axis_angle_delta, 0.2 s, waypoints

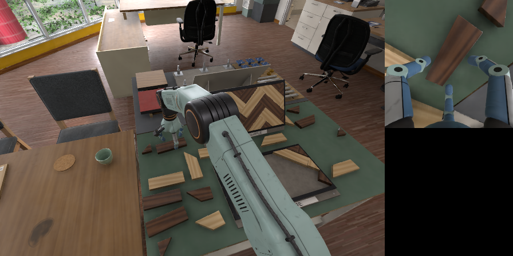R 627 123 35, -4 -1 -100, 100 8 -4, 82, tips 0 -48 147, 43 25 147, -42 24 147. Base. Camera 49 188 722, 66 -19 -72, -27 -96 0

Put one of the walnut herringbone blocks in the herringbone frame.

position: 0.0 0.0 -1.4; rotation: -0.95 0.28 -0.12 0.1; gripper: 6.8; thumb: 0.0 0.8 0.0; index: -0.6 -0.4 0.0; middle: 0.6 -0.4 0.0
base: 0.0 0.0 0.0
